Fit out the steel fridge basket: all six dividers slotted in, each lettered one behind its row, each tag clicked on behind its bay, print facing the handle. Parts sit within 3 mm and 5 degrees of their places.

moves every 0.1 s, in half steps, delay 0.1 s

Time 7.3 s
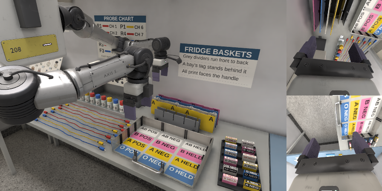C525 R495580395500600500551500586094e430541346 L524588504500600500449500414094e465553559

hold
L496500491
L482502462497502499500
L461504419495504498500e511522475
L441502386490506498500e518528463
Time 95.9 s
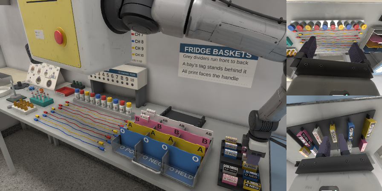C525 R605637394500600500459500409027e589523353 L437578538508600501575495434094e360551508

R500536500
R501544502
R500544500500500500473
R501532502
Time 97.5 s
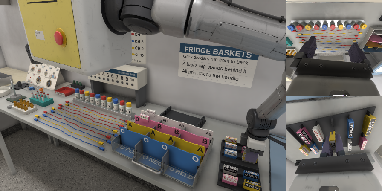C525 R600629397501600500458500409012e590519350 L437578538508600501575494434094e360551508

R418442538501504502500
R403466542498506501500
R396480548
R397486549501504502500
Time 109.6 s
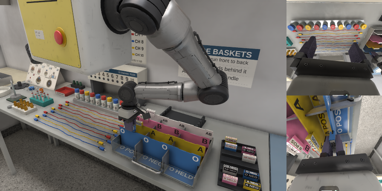C525 R484624432500600500446500416012e561564407 L437578538508600501575495434094e360551508

R499522498
R500524500
R500524500
R500524500
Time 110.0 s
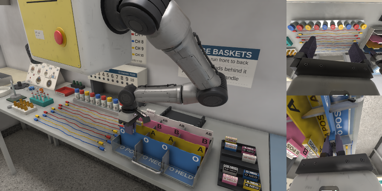C525 R484627432500600500446500416012e560565406 L437577538508600501575495434094e360551508

hold
R501524497
hold
hold
R501514497500500500515
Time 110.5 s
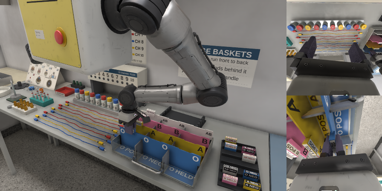C525 R484627432500600500446500416012e560565406 L438578538508600501575494434094e360551508

R501504497
hold
R500502500
hold
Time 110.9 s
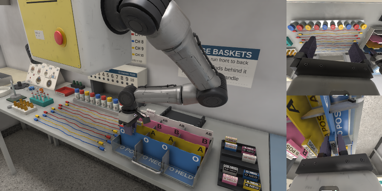C525 R484628432500600500446500416027e560565406 L437578538508600501575494434094e360551508

hold
hold
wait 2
R500486500
R502470499
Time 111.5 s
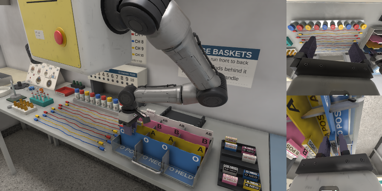C525 R484627432500600500446500416027e560565406 L437578538508600501575495434094e360551508

R509444496
R522428490500498500500e531466505
R548436480500496500500
R576462469
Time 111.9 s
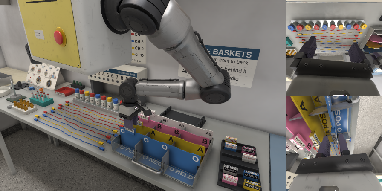C525 R489614430500600500447500415027e567559406 L437577538508600501575495434094e360551508

R592490460499496498500
R597508458500496500500
R600516458500496500500
R599516457500496500500
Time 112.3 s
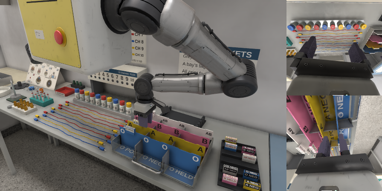C525 R507613423500600500449500414027e581547388 L437578538508600501575494434094e360551508

R599516457500496500500e543434412
R599516457500496500500
R600516458500496500500
R600516458499496498500
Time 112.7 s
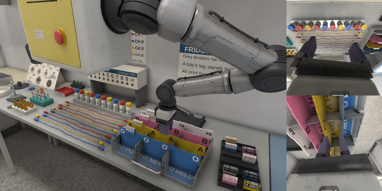C525 R528617414500600500452500413027e589533369 L437578538508600501575494434094e360551508

R600516458499496498500
R600516458500496500500
R599516457
R599516457500496500500e497456446
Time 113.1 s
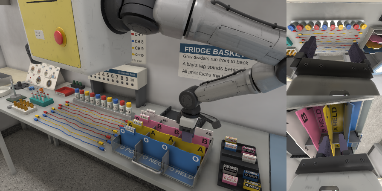C525 R549620405500600500454500411027e590523353 L437578538508600501575494434094e360551508

R600516458e493466452
R600516458500496500500e490474450
R597518458500496500500e490482459
R594524459499496498500
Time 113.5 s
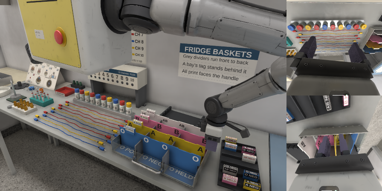C525 R570624396499600500457500410027e588517343 L437578538508600501575494434094e360551508

R573542471499496498500
R544560482
R518558492
R505540497
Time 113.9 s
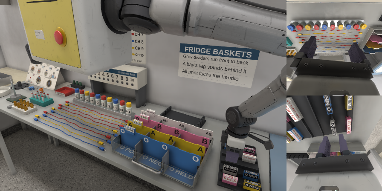C525 R583634391500600500459500409027e588520346 L437578538508600501575495434094e360551508

R500520500
hold
R500500500
hold
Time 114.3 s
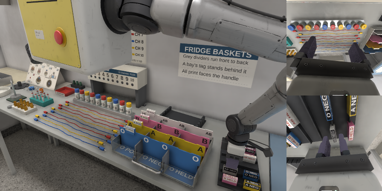C525 R584637391500600500459500409027e588522348 L437578538508600501575495434094e360551508

R500502500
R500516500
R500532500
R500544500
R501546502500500500473
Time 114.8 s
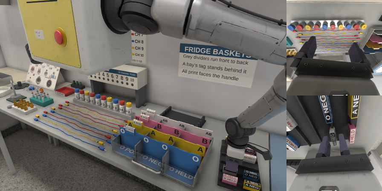C525 R584643391500600500458500409027e588526351 L437578538508600501575495434094e360551508

R500532500
R500516500
hold
hold
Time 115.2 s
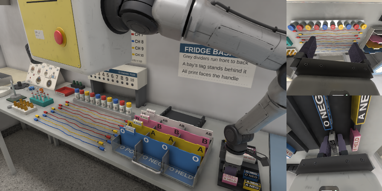C525 R584648391500600500458500409013e588529354 L437578538508600501575495434094e360551508

hold
hold
hold
R500486500
R498470501
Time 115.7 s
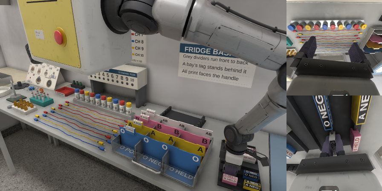C525 R584647391500600500458500409012e588528353 L437578538508600501575495434094e360551508

R497444503
R492422510500502500500
R482412528
R468416545500502500500e504464485
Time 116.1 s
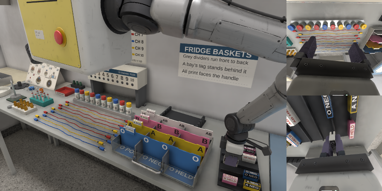C525 R582632393500600500458500409012e588520346 L437578537508600501575494434094e360551508

R454434563501504502500e508482512
R444452574501506502500e511500533
R438470581500508500500e513516556
R438478586500506500500
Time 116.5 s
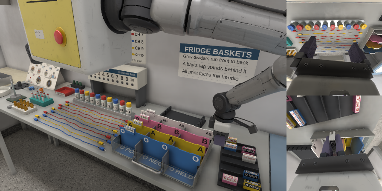C525 R569620410501600500453500412012e590519351 L437578538508600501575495434094e360551508

R438482586500504500500
R436484587500504500500
R436484585500506500500
R436482587e500524590
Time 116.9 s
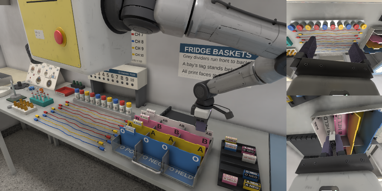C525 R556617428501600500450500413012e591525368 L437578538508600501575495434094e360551508

R437482584501504502500e495520595
R440484585501504502500
R439486583500506500500
R439492579500506500500
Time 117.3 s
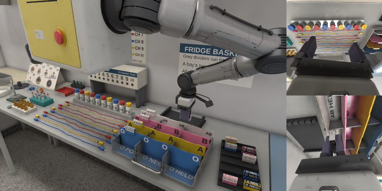C525 R544614444500600500448500415012e590529387 L437578538508600501575495434094e360551508

R454516563500504500500
R471538542
R486546517500502500500
R495538504
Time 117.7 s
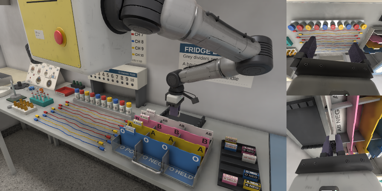C525 R537620454500600500446500416012e584536399 L437578538508600501575495434094e360551508

R500524500
R502512499
R500504500
hold
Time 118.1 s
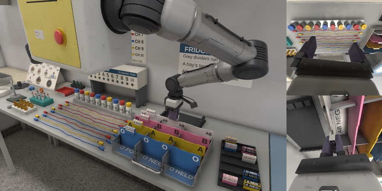C525 R537623454500600500446500416012e584538399 L437578538508600501575495434094e360551508

hold
R500508500
R500518500
R500522500
R500522500
